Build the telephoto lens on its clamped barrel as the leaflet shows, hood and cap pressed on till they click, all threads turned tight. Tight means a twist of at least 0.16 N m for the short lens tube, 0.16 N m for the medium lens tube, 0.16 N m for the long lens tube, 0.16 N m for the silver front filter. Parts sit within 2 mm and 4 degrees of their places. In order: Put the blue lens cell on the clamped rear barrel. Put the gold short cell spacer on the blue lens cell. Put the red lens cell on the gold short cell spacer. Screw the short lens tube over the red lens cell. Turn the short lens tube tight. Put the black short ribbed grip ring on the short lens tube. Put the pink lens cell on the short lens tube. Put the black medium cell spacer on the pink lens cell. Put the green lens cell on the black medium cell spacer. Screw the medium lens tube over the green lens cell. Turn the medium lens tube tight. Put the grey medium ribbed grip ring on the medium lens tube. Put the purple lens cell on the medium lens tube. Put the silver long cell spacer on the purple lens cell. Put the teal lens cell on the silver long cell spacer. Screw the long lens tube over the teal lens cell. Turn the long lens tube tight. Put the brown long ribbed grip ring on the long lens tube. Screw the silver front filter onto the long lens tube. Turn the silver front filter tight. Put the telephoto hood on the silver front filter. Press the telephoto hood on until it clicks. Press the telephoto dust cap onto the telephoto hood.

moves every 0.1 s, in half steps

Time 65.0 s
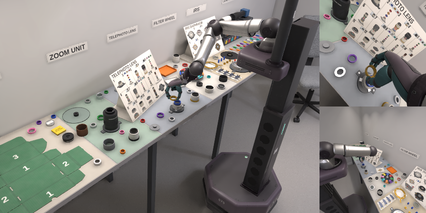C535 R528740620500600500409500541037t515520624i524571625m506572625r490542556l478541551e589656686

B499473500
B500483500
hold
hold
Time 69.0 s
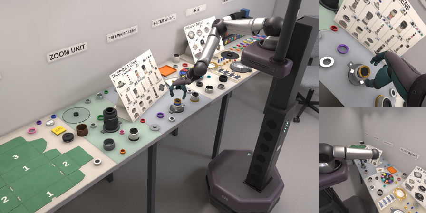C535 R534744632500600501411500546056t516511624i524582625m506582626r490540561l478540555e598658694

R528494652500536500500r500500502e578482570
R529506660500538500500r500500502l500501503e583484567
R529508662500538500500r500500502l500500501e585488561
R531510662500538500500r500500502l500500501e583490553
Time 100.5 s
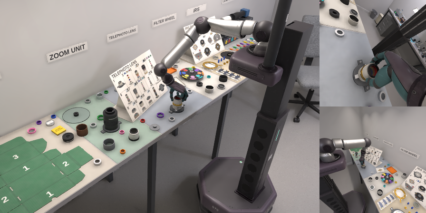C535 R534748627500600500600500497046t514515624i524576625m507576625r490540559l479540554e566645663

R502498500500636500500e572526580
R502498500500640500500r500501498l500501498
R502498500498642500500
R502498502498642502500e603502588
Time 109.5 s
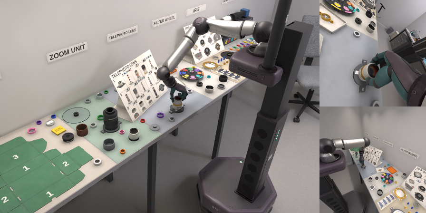C535 R534749627500600500592500540045t515516624i524576625m506577625r490540563l479539557e563645659

R504498500500594500500l501501498
R504498500500614500500r500500497l501501498
R504498500500626500500r500500497l500500498
R502498500498630500500
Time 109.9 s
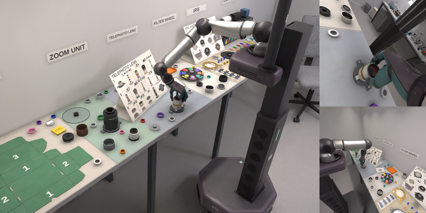C535 R534749627499600500599501484045t515516624i524575625m506577625r491540560l479541554e569649666

R502498500498630500500r500501497l500500498
R502498500498632500500
R502498500500632500500
R502498500500630500500r499501499l500501499
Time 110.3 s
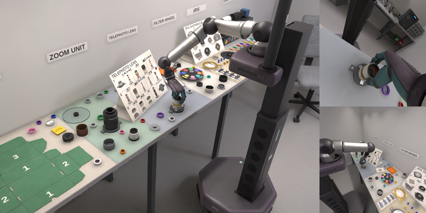C535 R534749627500600500562500422045t514516624i524575625m506577625r491541557l479541552e582651679

R502498500498622500500
R502498502498610502500
R502498502498594502500r500502499l500501499
R502498502500578502500
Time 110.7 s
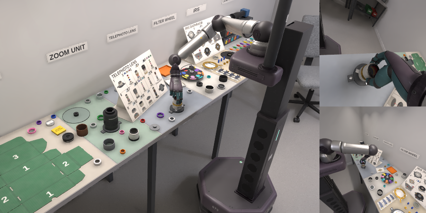C535 R534749626500600500503500400045t514516624i524576625m506577625r490542556l478542552e596650688

R502498502500558502500
R502498502500540502500
R500498502500530502500
R500498502500524500500t507529493
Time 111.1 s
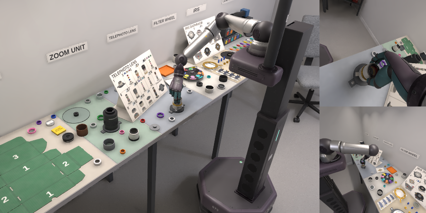C535 R534749626500600500475500403045t511517624i525575625m507578625r490543556l478542551e600647691

R500498502500520500500
R500498502500514500500
R500498502500512502500t509529493m499484495
R502498502500510502500
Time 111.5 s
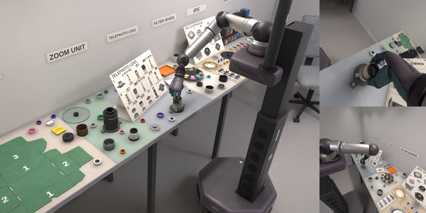C535 R534749626501600499466500406045t512517624i525575625m507577625r490543556l478542551e601646692

R502498502502510502500
R502498502502508502500
R502498502500508500500
R502498502500508500500t510529492i496485497
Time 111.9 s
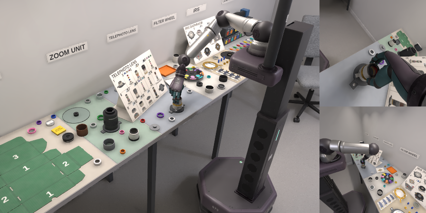C535 R534749626500600500462500407045t512517624i525575625m506577625r490543556l478542551e601644692

R502498502500510500500
R502498502500510502500
R502498502500510502500
R502498502500512500500
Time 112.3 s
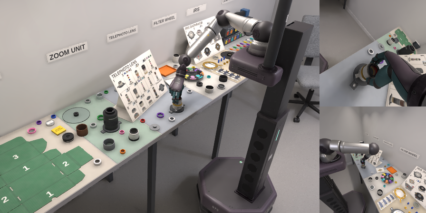C535 R534749626500600499458499409045t514517624i524576625m506577625r490543556l478542551e601644692

R502498500502516500500
R502498500500498500500
hold
hold
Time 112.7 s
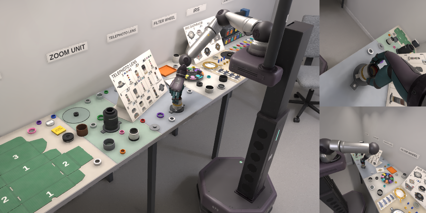C535 R534749626500600499457499410045t513517624i524576625m506577625r490543556l478542551e601643692

hold
hold
R502498500500504500500t507522496i498488498m500488497
R502498500500506500500t502507499i499496499m500496499
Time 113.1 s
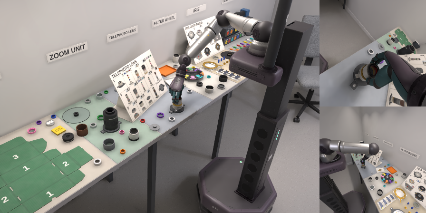C535 R534749626500600499458499409045t514517624i524576625m506577625r490543556l478542551e601644692

R502496500t500499500i500501500m500501500
R502490500t500497500i500503500m500503500
R502474500500500502500t501495500i500505500m500505500
R506456502500494502500t501485500i499515500m500515500r500498504l501498503
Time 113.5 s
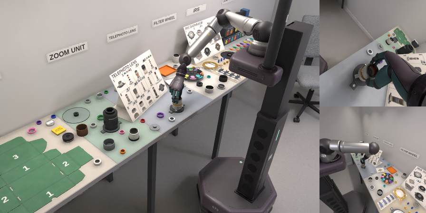C535 R534746627500600499457499410054t514513624i524581625m506582625r490543556l478542551e601642692

R523440519500470500500t501488500i499512500m500511500l501497504
R542434536500442500500t501493500i500507500m500506500r500498507l500499504
R559448557500412500500r500500504l500499502
R572470572500394500500i500499500r500500503l500500502
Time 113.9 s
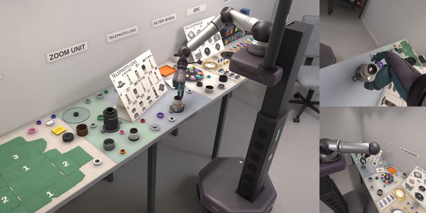C535 R540737633500600500488500401073t515503624i524591625m506591625r490541562l478540555e607640695

R580492578500384500500r500500502
R582504581500378498500r500500502l500500502
R582510581500376498500r500500502
R582512581500376498500r500500502l500500502
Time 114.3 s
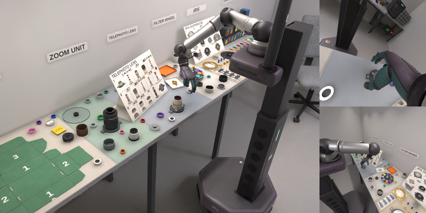C535 R553738646499600500553500415072t515503624i524590625m506591625r490541565l478540557e607641694

R582512581500376498500
R584512583502378498500r500499501
R584512583502376498500l501500501
R584512581502376498500
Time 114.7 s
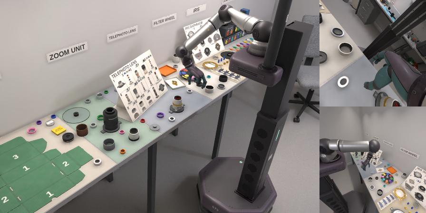C535 R566740659499600500595501468072t515503624i524590625m506591625r490540566l479540559e604637693

R584512583502376498500
R584512583502376498500l500499501e510452503
R584512583502378498500e522452505
R584512581502376498500
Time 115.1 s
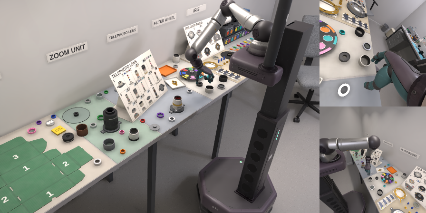C535 R580742673499600500593501536072t515503624i524590625m506591625r490540566l479539560e605629694

R582512581502376498500
R582510581502376498500
R582510581500378498500e554444507
R584512579500378498500e568450510
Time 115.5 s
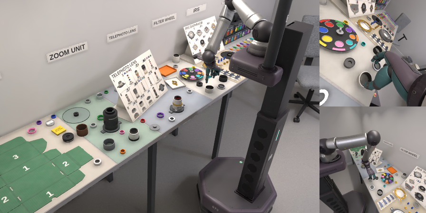C535 R592744687499600501549500587072t515503624i524590625m506591625r490540566l479539560e611619695

R582512577500380500500e584456510
R582512573500380500500e598462509
R584512575500386500500e618464508
R592512579500392500500e638476501
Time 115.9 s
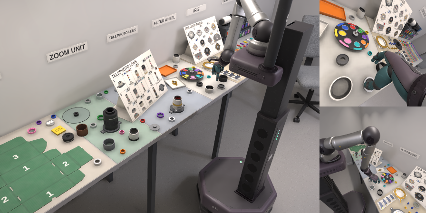C535 R605746700499600500485500599072t515503624i524590625m506591625r490540566l479539560e626612696

R601514588500420498500e640482498
R609518594500450498500
R596522581
R573526562
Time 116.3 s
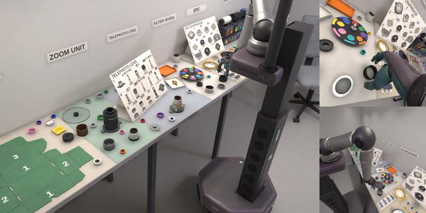C535 R621749715500600500457500590072t515503624i524590625m506591625r490540566l479539560e647611696

R542522536
R521516519
R508508506
hold
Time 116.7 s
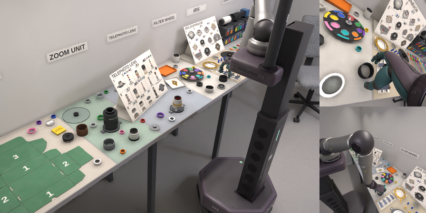C535 R624752719499600500457500590072t515503624i524590625m506591625r490540566l479539560e653614696

hold
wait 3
R498500496
R496500496
hold
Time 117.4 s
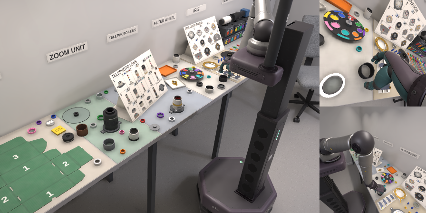C535 R624752718499600500457500590072t515503624i524590625m506591625r490540566l479539560e652614696

hold
hold
R498522498
R496542496
R496548496
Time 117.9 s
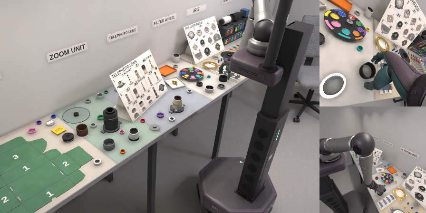C535 R624755718499600500457500590072t515503624i524590625m506591625r490540566l479539560e652617697

R498536498
hold
hold
R500500498
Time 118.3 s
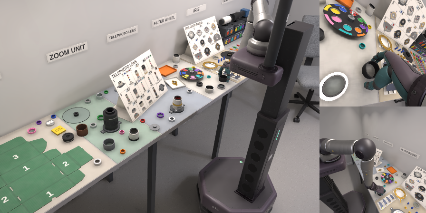C535 R623760718499600500457500590072t515503624i524590625m506591625r490540566l479539560e651622698

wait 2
Rt500513500i500488500m500488500
hold
Rt500512500i500488500m500488500
Rt500499500i500501500m500500499
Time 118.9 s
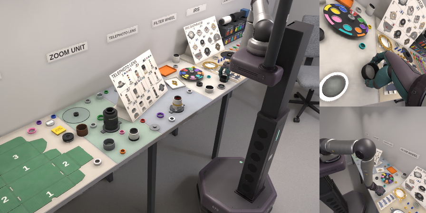C535 R623760718500600500457500590055t515511624i524581626m506581626r490540566l479539560e651622698

Rt501506500i500499500m500499499r500500499l500500499
Rt501512499i499496500m500497499r500500497l501500497
Rt501515498i499493499m500494499
Rt500513499r500500497l501501497
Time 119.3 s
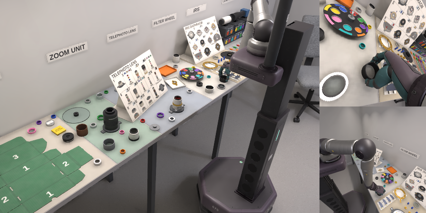C535 R623760718499600500457500590054t515513624i524582626m506582625r490540564l479539558e651622698

R498488496t500514499i499490499m500491499r500500497l501500497
R494468492r500500497
R474452471t501515498i500491499r500500497l500500498
R443446439m500493499r500500497l500500498
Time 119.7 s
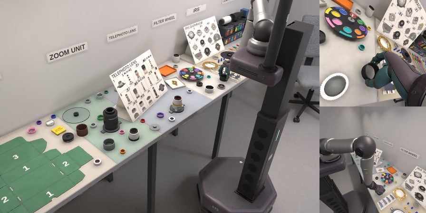C535 R622756717499600500457500590053t515512625i524580625m506580625r491540560l479539555e650618697

R413450409
R396456390i499493499r500501498l500501498e402472501
R386460382e394484498
R386464378
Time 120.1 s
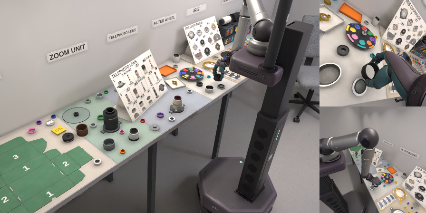C535 R607749702499600500457500590053t515512624i524580625m506580626r491540558l479540552e635613697

R384466378r499501499l500501499
R384470378
R385470376e375512475
R385472376r500501499l500501499e377516469
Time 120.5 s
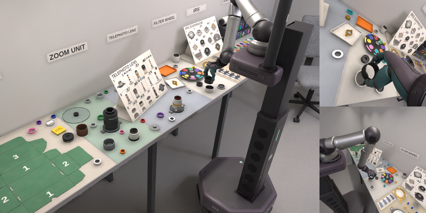C535 R587744682499600500457500590053t515512624i524581625m506580626r490541557l478541552e615614695

R387472376e380518462
R387472376e380516454
R384472378r500502499e385514448
R384470378e387514438
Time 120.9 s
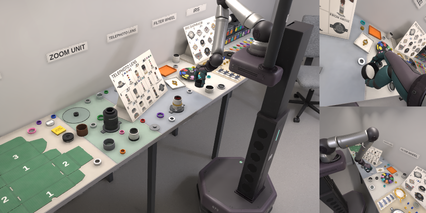C535 R568739662500600500457500590053t515512624i524581625m506580626r490542556l478542551e595616687

R384470378e393514432
R384470378e400514429
R386474380e408518427
R388480382e412524421
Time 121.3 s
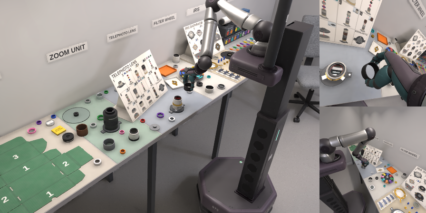C535 R549734642500600500457500590053t515512624i524581625m506580626r490543556l478542551e578619676

R403492397
R428506420
R455512449
R475512473
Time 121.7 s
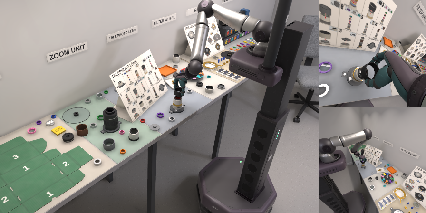C535 R535735628500600500457500590053t515512624i524581625m506580626r490543556l478542551e568623665

R491508487
hold
hold
R502500500
hold
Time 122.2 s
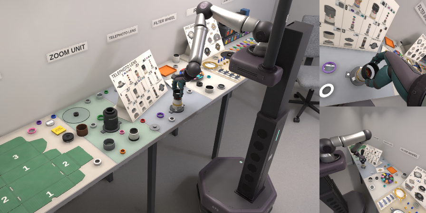C535 R533736626500600500457500590053t515512624i524581625m506580626r490543556l478542551e566625664

hold
hold
hold
R506498502
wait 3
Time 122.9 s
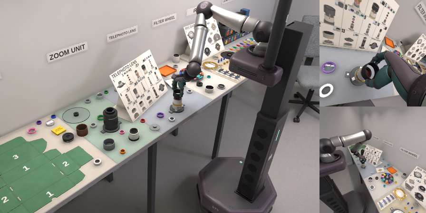C535 R534736626500600500457500590053t515512624i524581625m506580626r490543556l478542551e567625664

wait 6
R502506500500500498500
R502514500
R502520500
R502524498500500498500
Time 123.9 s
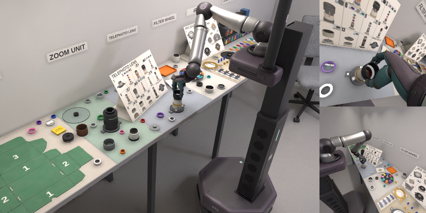C535 R534738626501600500457500590053t515512624i524581625m506580626r490543556l478542551e566626664

R502528500
R502536500
R504540500e494536496
R504542500
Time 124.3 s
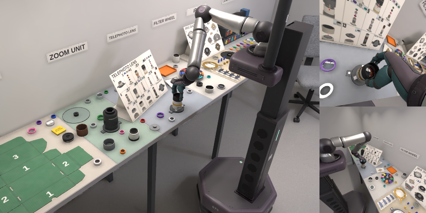C535 R534743626502600500457501590053t515512624i524581625m506580626r490543556l478542551e565630663

R502532500
R502524500
R502514500
hold
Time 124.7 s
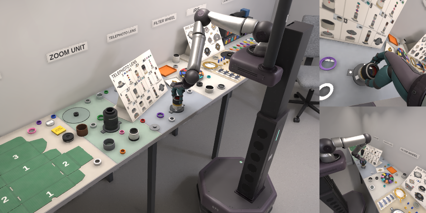C535 R534748626501600500457500590053t515512624i524581625m506580626r490543556l478542551e564634662

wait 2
Rt500508499i500496500m500496499
R502502500500502500500t500500501i500500501m500500501
R504498500t500498500i500502500m500502500
R504494500t500496500i500504500m500504500
R502484500t500493499i500508499m500509499r500499502l500499501
